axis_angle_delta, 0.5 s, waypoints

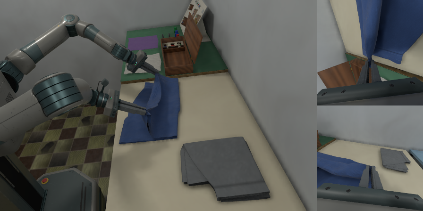R 675 -57 153, 87 -11 -48, -13 -99 0, 8. L 803 338 96, 71 8 -70, -71 10 -70, 8. Base. Camera 663 -821 810, 9 76 -64, 98 -19 -10

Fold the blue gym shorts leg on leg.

right position: -5.3 0.6 -6.4; rotation: -0.19 -0.96 -0.21 1.7; gripper: 0.4
left position: -2.5 0.4 -2.9; rotation: -0.13 -0.99 -0.02 2.3; gripper: 0.4
base: 0.0 0.0 0.0
